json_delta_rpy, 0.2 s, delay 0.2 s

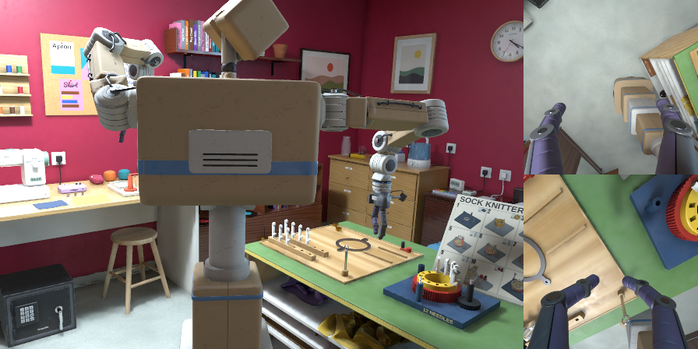R 223 -520 924, -1 0 -100, -100 8 1, 32, tips 0 -25 146, 0 24 146. L 453 279 1206, 0 0 -100, 0 -100 0, 126, tips 0 75 146, 0 -74 147. Base. Camera -1109 48 1380, 97 -12 -19, -12 -99 2

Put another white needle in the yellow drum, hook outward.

{"right": {"position": {"x": 42.7, "y": 35.4, "z": -2.4}, "rotation": {"roll": 0.1, "pitch": -0.2, "yaw": 6.6}}, "left": {"position": {"x": 0.4, "y": 0.0, "z": 0.1}}}
